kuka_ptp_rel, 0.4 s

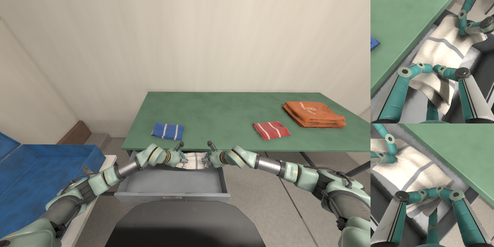R joints 48 45 -77 110 -154 58 -49, 501 -124 824, 43 41 -80, 30 -90 -30, 6, tips 0 -11 143, 7 -6 139, -9 8 145. L joints 38 29 -62 104 -156 66 -72, 502 12 825, 37 -54 -76, -49 -81 33, 8, tips 0 12 144, 10 -2 143, -12 -6 145. Torso joints 421. Base. Head 0 42. Camera 110 0 1463, 74 0 -67, 0 -100 0

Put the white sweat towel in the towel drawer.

R: PTP_REL {A1 -2.55, A2 -3.63, A3 -0.68, A4 -7.91, A5 -0.26, A6 -3.07, A7 -0.72}
R: GRIP(27.4)
L: PTP_REL {A1 -1.45, A2 -2.72, A3 -1.11, A4 -8.67, A5 1.81, A6 -4.94, A7 -2.63}
L: GRIP(26.5)
